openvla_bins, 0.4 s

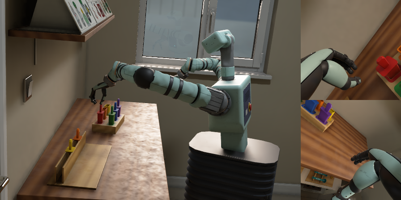R 117 -40 2235, -8 96 25, -93 -17 33, 81, tips 13 -10 103, 18 89 104, 3 90 105. L -259 11 1920, -10 96 25, 98 14 -12, 16, tips 13 -25 104, 21 -54 105, 6 -54 105. Base. Camera 691, 8 -96 -26

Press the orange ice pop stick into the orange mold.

128 128 127 128 128 128 255 128 128 128 128 128 128 128 128 128 114 148 57 130 120 125 54 128 128 128 128 128 128 127 127 128 128 128 128
